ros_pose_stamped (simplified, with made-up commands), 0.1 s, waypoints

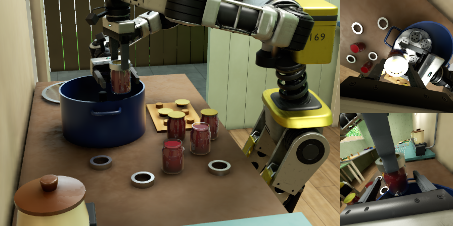R 486 76 191, -34 92 -17, 94 34 0, 88. L 485 80 250, 0 0 -100, 45 -89 0, 58. Base. Camera 413 1402 637, -5 -92 -38, -100 5 0
right_pose: {position: {x: 0.4864, y: 0.0759, z: 0.1913}, orientation: {x: -0.440, y: -0.627, z: -0.367, w: 0.528}}
right_gripper: {position: 0.0883}
left_pose: {position: {x: 0.4848, y: 0.0796, z: 0.2497}, orientation: {x: -0.973, y: -0.233, z: 0.001, w: 0.001}}
left_gripper: {position: 0.0581}
base: {forward: 0.0000, left: 0.0000, turn_left: 0.000}

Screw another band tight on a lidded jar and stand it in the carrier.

right_pose: {position: {x: 0.4846, y: 0.0815, z: 0.1920}, orientation: {x: -0.441, y: -0.629, z: -0.365, w: 0.526}}
right_gripper: {position: 0.0523}
left_pose: {position: {x: 0.4846, y: 0.0796, z: 0.2505}, orientation: {x: -0.964, y: -0.265, z: 0.001, w: 0.001}}
left_gripper: {position: 0.0521}
base: {forward: 0.0007, left: 0.0000, turn_left: 0.000}
